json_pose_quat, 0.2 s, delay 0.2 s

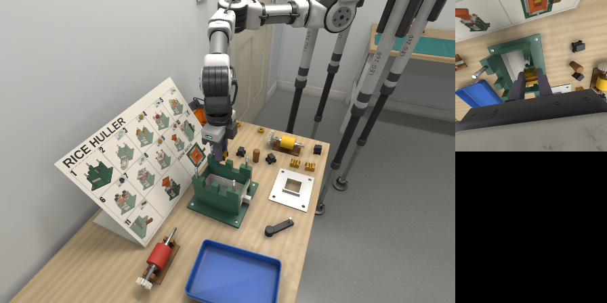R 813 95 140, 0 0 -100, -89 -46 0, 24. Base. Camera 1088 495 614, -43 -58 -69, -79 62 -2
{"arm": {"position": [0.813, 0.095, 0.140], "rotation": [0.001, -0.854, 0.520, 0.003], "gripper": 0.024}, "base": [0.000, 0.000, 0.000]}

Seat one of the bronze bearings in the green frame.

{"arm": {"position": [0.812, 0.094, 0.122], "rotation": [0.003, -0.854, 0.520, 0.003], "gripper": 0.000}}
